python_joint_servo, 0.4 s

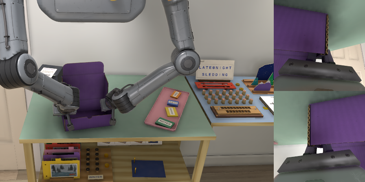R joints -11 24 -81 82 62 -26 29, 211 -108 43, 72 1 -70, -9 99 -7, 23. L joints -40 0 -32 85 38 -1 3, 189 104 42, 70 10 -71, -8 100 5, 22. Torso joints 731. Base. Camera -1019 105 870, 83 -23 -50, -22 -97 8
right.servo_j([-0.195, 0.412, -1.409, 1.433, 1.077, -0.455, 0.512])
right.gripper.move(0.023)
left.servo_j([-0.700, -0.007, -0.566, 1.484, 0.661, -0.019, 0.058])
left.gripper.move(0.022)
torso.move(0.731)
base.move(0.000, 0.000, 0.000)

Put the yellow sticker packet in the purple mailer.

right.servo_j([-0.213, 0.421, -1.417, 1.465, 1.106, -0.454, 0.484])
left.servo_j([-0.729, -0.001, -0.577, 1.517, 0.672, -0.017, 0.048])
